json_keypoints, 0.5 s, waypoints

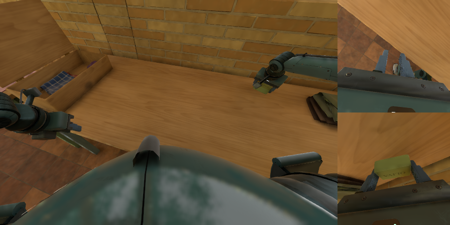R 528 -605 82, 28 -42 -87, 82 57 -1, 75. L 357 311 130, 34 0 -94, 1 -100 0, 28. Base. Head -8 52. Camera 104 -11 494, 61 -9 -79, -14 -99 0
{"right": {"points": [494.7, -554.7, 186.0, 489.0, -631.6, 82.5, 566.9, -577.4, 81.5]}, "left": {"points": [316.1, 310.8, 243.1, 357.2, 287.1, 130.2, 357.0, 335.6, 130.4]}, "base": [0.0, 0.0, 0.000], "head": [-0.140, 0.908]}

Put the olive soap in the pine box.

{"right": {"points": [508.6, -374.6, 249.1, 518.4, -449.0, 145.4, 581.5, -386.3, 144.5]}, "left": {"points": [316.0, 310.8, 243.0, 357.1, 287.1, 130.1, 356.8, 335.6, 130.2]}}
